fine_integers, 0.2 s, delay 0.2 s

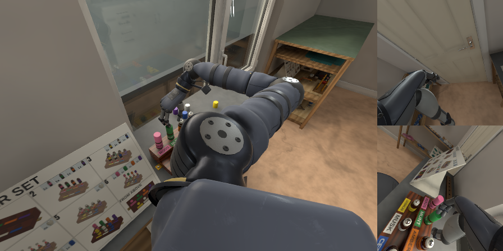R 237 -534 148, 2 2 -100, 65 76 3, 35, tips 15 21 124, 23 71 125, 6 72 125, -10 40 66, -21 39 60. L 438 324 474, 0 0 -100, -100 0 0, 96, tips 15 12 123, 21 -106 124, 4 -106 125, -13 -107 122, -28 -104 102. Base. Head -77 46. Camera 66 -74 623, 16 -68 -72, -97 -22 0
23678,-53356,14785,10933,29306,394,3512,1535,2115,12407,2345,7069,12505,621,7185,12468,-977,4034,6592,-2143,3854,5964,43802,32387,47401,22208,-22194,54,9600,1509,1202,12308,2107,-10567,12423,401,-10620,12530,-1251,-10691,12154,-2811,-10438,10221,0,0,0,-13452,8038

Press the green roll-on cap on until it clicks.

21096,-55525,17110,11961,29055,-45,4231,1546,2022,12404,2425,7546,12625,686,7616,12633,-977,4002,6529,-2117,3857,5969,44032,31979,47525,22210,-22205,0,9600,1509,1202,12308,2107,-10566,12423,401,-10620,12530,-1251,-10690,12154,-2811,-10438,10221,4,0,2,-13437,8038
